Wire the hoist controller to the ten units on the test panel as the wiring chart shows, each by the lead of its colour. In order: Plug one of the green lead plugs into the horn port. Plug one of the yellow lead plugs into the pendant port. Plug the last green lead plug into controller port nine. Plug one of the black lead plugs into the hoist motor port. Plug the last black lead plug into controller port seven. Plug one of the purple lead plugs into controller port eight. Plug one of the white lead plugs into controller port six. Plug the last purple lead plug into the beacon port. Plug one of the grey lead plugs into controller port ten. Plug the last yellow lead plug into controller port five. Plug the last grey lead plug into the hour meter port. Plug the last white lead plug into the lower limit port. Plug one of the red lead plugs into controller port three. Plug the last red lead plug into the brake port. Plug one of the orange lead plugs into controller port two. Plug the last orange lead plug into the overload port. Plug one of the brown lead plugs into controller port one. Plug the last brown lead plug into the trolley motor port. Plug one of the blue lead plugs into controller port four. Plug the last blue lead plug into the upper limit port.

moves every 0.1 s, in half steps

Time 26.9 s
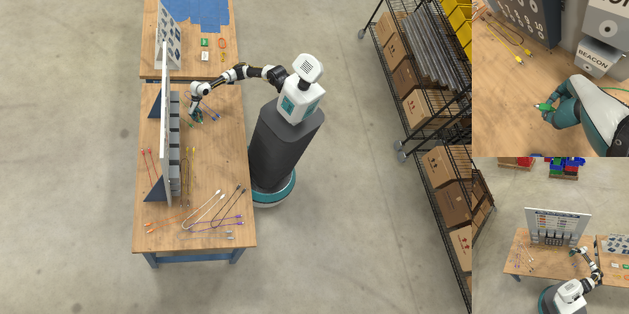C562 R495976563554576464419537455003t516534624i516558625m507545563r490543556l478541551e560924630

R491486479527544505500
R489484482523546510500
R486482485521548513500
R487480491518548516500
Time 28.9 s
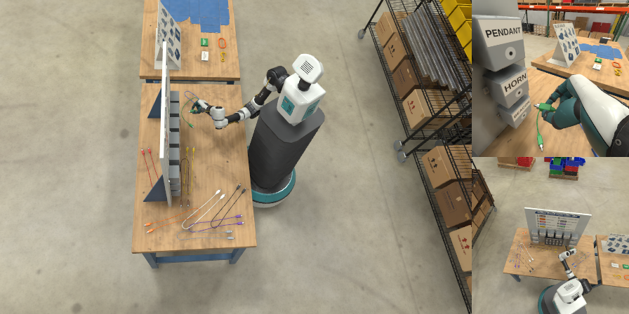C562 R485949564437578503478479595004t516534624i516558625m507545563r490543556l478541551e583953574

R490490497508526525500t501511496i502489496l500501500
R469500497505516515500t501510497i501491497
R456506499500506506500t501506499i501495499
R467502501m500499501r500500501l500499501
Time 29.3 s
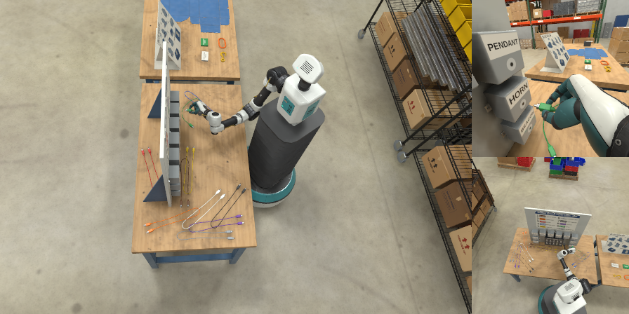C562 R480948563429570514493474596004t516533624i516559625m507545563r490543556l478542551e578951570

R489500501r500499501l501499501
Ri501494498
Rm500500501r500500501
hold
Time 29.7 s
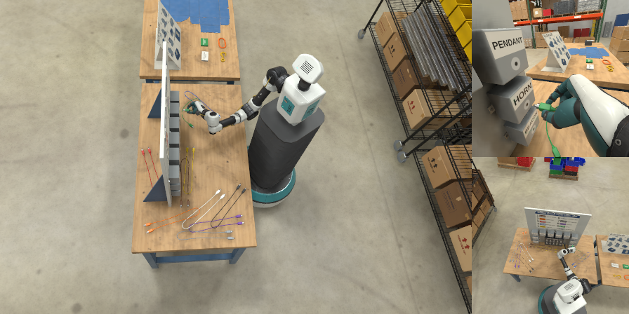C562 R477949564429570513493475596004t516533625i516559626m507544564r490542557l479541552e577951570

R497496497501502498500l500500501
R491496495502504494500
R487494494502506494500
R490496494502506494500
